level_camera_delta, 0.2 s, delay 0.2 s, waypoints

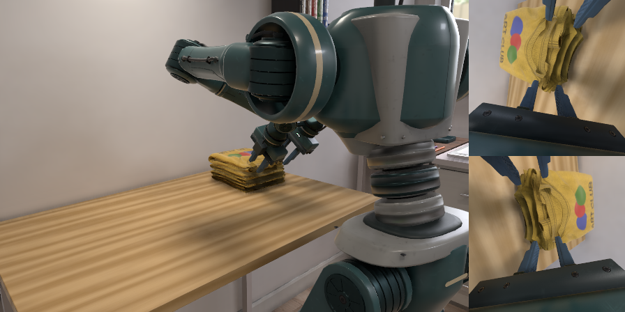R 153 288 1179, -52 76 39, -51 -65 57, 33. L 63 290 1099, -34 75 57, 50 66 -56, 33. Base. Camera 1186, -1 23 97, 100 2 0

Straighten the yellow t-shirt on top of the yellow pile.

R515480485496500497500 L515480485496500497500 B500500500
